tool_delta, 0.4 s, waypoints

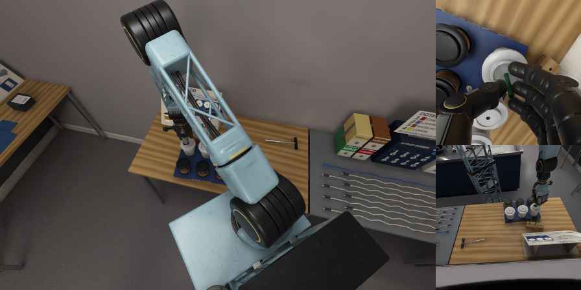R -186 981 671, 0 99 12, -17 -12 98, 4, tips 0 -13 176, 30 8 178, 0 15 178, -30 11 178. Base. Camera 1176, 0 84 54, 100 0 0

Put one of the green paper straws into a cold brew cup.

R500500500500500500504t500498500i500501500m500502500r500502500 B500500500
